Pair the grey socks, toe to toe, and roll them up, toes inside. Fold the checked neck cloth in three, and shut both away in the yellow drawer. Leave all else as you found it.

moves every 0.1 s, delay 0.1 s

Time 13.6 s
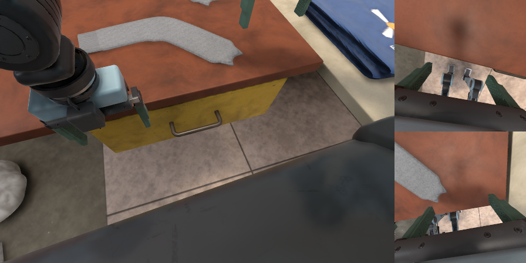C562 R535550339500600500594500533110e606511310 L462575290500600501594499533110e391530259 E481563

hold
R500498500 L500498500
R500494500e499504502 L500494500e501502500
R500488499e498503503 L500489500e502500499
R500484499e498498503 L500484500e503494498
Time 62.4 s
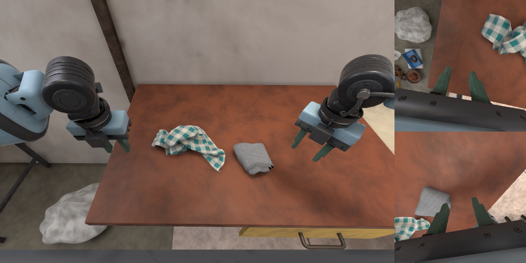C549 R572598317501600500571499430046e632529270 L450596318501599511600499504036e379551279 E500550

hold
hold
hold
R479506501501508500500 L506505513503500500500
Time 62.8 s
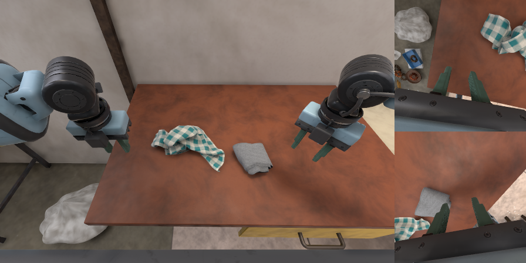C549 R572598317501600500571499430046e632529270 L449596317500599511600499504036e379551279 E500550

R458512503501516500500 L512510526505501500500
R449515504501518501500 L514512531506501501500
R449514505502518501500e466499534 L514511531507501500500
R451514503502518501500e464500532 L514511529507501500500
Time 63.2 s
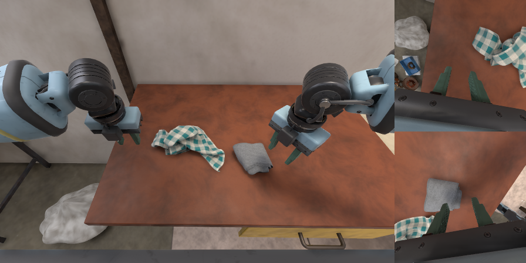C549 R554603318500600501554501416046e623529280 L455600328500598518600499503036e384553283 E500550

R452514503501518501500e462503530 L514511529507501500500
R451515503501518501500e460505528 L514511530507501500500
R450514504502518501500e456507526 L513511530506501500500
R451514504502518501500e455509523 L514511529506501501500
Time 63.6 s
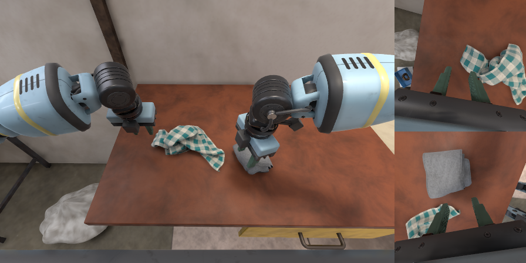C549 R532609319500600503529503404046e605530294 L461605342500596528600499501036e391556288 E500550

R454513503502517501500e459508518 L513510527506501501500
R472508501501511501500 L508506517504500500500
R491502500
L500500500501500500500
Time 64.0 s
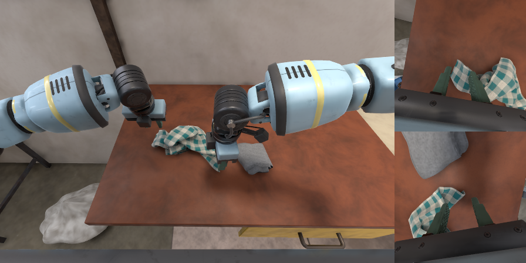C549 R516614320500600505509505401046e589534302 L465609351500594534600500500036e398558292 E500550

hold
hold
R500500501 L500500500
R500505501 L501506499
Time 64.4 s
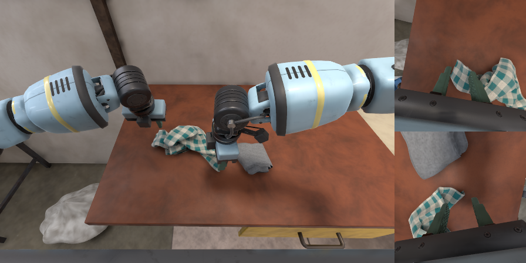C549 R516614320499600505509505401046e589534302 L465609351500594534600500500036e398558292 E500550

R499514500 L502517499
R498521500 L502526499
R498522500 L502527500
R498520500 L502524500
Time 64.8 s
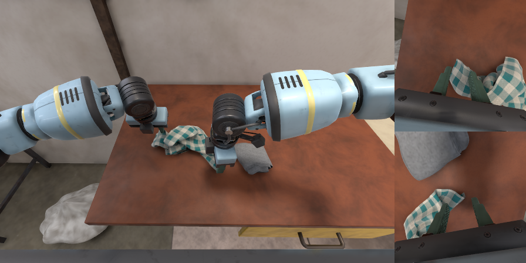C549 R516621320499600505509505401046e588537302 L465617351500594534600500500036e399561292 E500550

R499518500 L502521499
R500517500 L501518499e502506500
R500516500 L500516500e501504500
R500512501500500500490 L500511500500500500493
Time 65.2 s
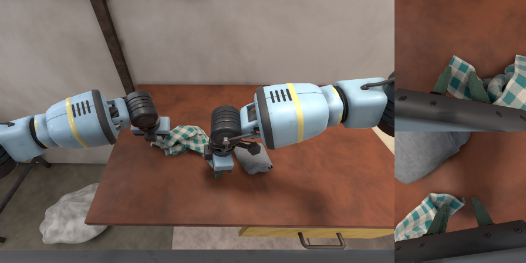C549 R515628320499600505509505401046e586542303 L466625351500594534600500500036e400565291 E500550

R500505503 L500505499
R500505506501500500482 L499504499500500500490
R499505508 L498504500499500500490
R500505507501500500490 L498504500499500501493
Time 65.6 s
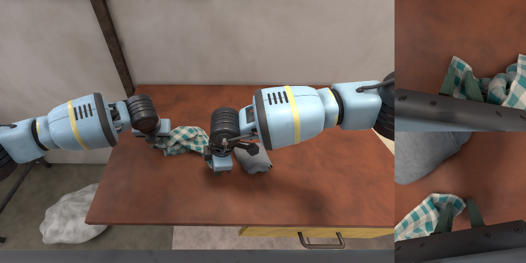C549 R515629321499600505509505401028e585544304 L467627351501594535600499500020e400566292 E500550

R500505507
R500505505500500499491 L498504499500500501494
R500505506e495499501
R500505505499500500495
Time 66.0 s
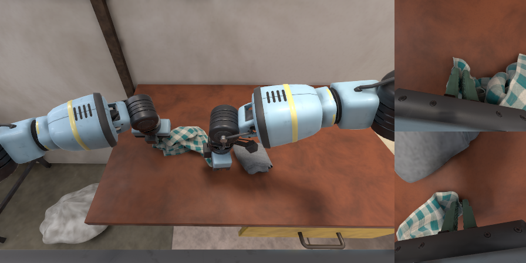C549 R514629323499600506509506401011e585544304 L467627351501594535600499500008e400566292 E500550

R500505506499500500495 L498504499
R501505505
R501505503 L498504499
hold
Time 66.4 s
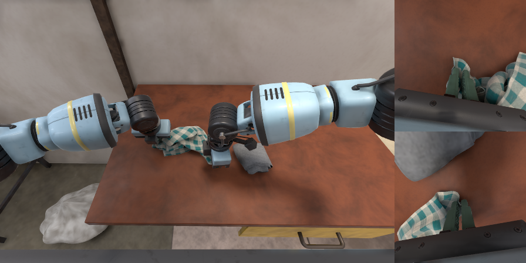C549 R514629325499600505509505401007e584543304 L466627350500594535600499500008e400567292 E500550

L499503498
hold
hold
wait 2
R501490503502500500500 L499491500
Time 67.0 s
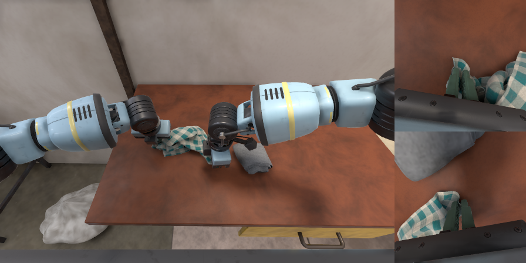C549 R514629325499600505509505401007e584543304 L466627350500594535600500500008e400567291 E500550

R500476506504500500500 L499478502500500500500
R499467507505500500500 L499470504502500500495
R500466507505500499500 L497470502502500500500
R500466510506498499500 L493469504503500500500
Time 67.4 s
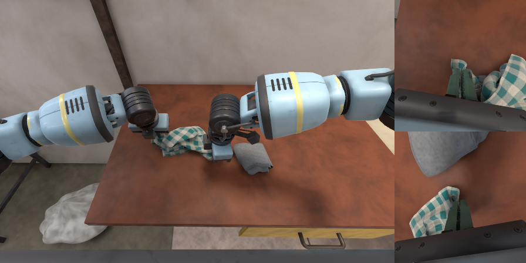C549 R515621327499599510509510401003e585538303 L466619350500593536600500500004e399563291 E500550

R501466514507497498500 L489468507504500500500e490483499
R501465519509496497500e499475497 L483466509505500500500e486481496
R502464523511494497500e498475496 L478464510506500500500
R502463527512493496500 L474462512508500500500
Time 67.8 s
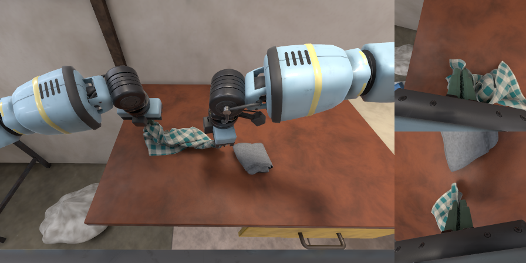C549 R515605333501598521514521403003e586528302 L461604353500591542600500500004e394556290 E500550

R502463529513492495500 L471463513509500500500
R502463530513492495500 L469462514509500500500
R502462530513492496500 L470461514508500500500
R502462530514491496500 L470461514508500500500
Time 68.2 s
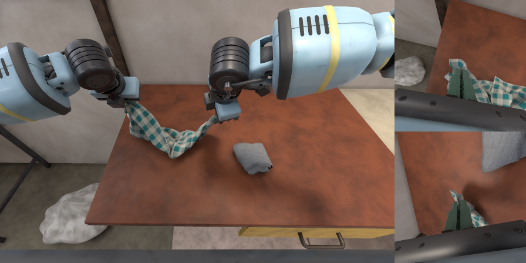C549 R516589345504592540526538411003e585519300 L449587358500585553600500500004e385550285 E500550

R502462530514491496500 L470462514509500500500e484485486
R502462530514492496500 L470462513509499500500
R502462529514492495500e498484494 L470461513509499500500
R502462529513492495500e498485494 L470462513509500501500
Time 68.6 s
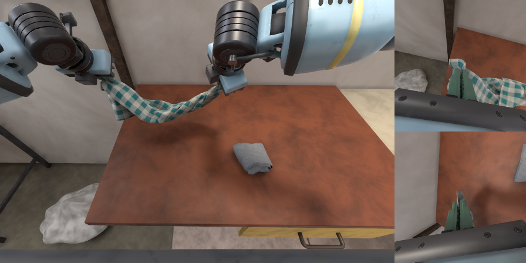C549 R516572359502581559540553425003e586513297 L435570364500577564600500500004e378544279 E500550

R501464527512493496500 L472464512508500501500
R501478517508496498500 L483477508505500500500
R501494505 L494494503
hold
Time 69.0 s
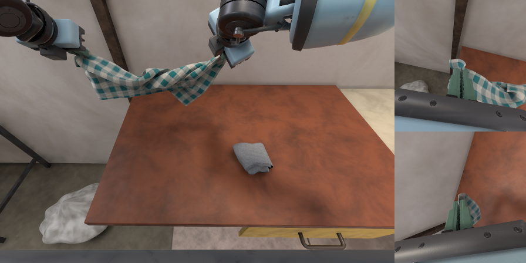C549 R517557369500570571550562439003e586507295 L424555369500570572600500500004e374540275 E500550

L500500500
hold
hold
R500501500
